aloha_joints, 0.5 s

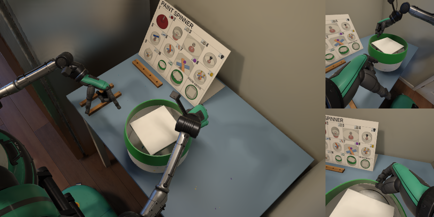R joints 43 28 -36 79 46 -60 44, 619 -122 167, 0 51 -86, 99 -12 -7, 0, tips 15 40 125, 19 54 125, 5 55 125, -13 54 121, -27 52 109. L joints 8 32 -11 113 74 -74 7, 395 99 172, -32 -55 -77, -86 51 -1, 72, tips 15 12 123, 15 -106 124, 6 -44 74, -10 -41 66, -20 -34 61. Torso joints 390. Base. Camera 182 -483 1096, 35 40 -85, 76 -65 1
[0.135, 0.562, -0.184, 1.973, 1.286, -1.289, 0.119, 0.75, 0.015, 0.012, 0.123, 0.015, -0.106, 0.124, 0.006, -0.044, 0.074, -0.010, -0.041, 0.066, -0.020, -0.034, 0.061, 0.754, 0.487, -0.623, 1.386, 0.811, -1.045, 0.762, 0.00, 0.015, 0.040, 0.125, 0.019, 0.054, 0.125, 0.005, 0.055, 0.125, -0.013, 0.054, 0.121, -0.027, 0.052, 0.109, 0.390, 0.000, 0.000, 0.000]

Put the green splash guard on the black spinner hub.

[0.135, 0.562, -0.184, 1.973, 1.286, -1.289, 0.119, 0.75, 0.015, 0.012, 0.123, 0.015, -0.106, 0.124, 0.006, -0.044, 0.074, -0.010, -0.041, 0.065, -0.019, -0.034, 0.061, 0.757, 0.481, -0.624, 1.369, 0.821, -1.050, 0.756, 0.00, 0.015, 0.039, 0.125, 0.019, 0.054, 0.125, 0.005, 0.055, 0.125, -0.013, 0.054, 0.121, -0.027, 0.051, 0.109, 0.390, 0.000, 0.000, 0.000]
